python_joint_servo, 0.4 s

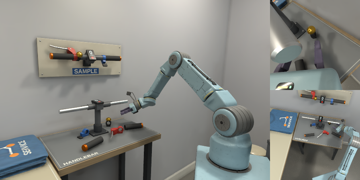R joints 43 50 11 98 -70 -58 -125, 653 -232 91, 80 44 -40, 45 -89 -8, 51. Torso joints 528. Base. Camera 182 775 410, 35 -92 -16, -93 -36 2
arm.servo_j([0.749, 0.872, 0.183, 1.709, -1.229, -1.018, -2.177])
arm.gripper.move(0.051)
torso.move(0.528)
base.move(0.000, 0.000, 0.000)

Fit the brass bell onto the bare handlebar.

arm.servo_j([0.728, 1.043, 0.244, 1.428, -1.336, -1.186, -2.076])
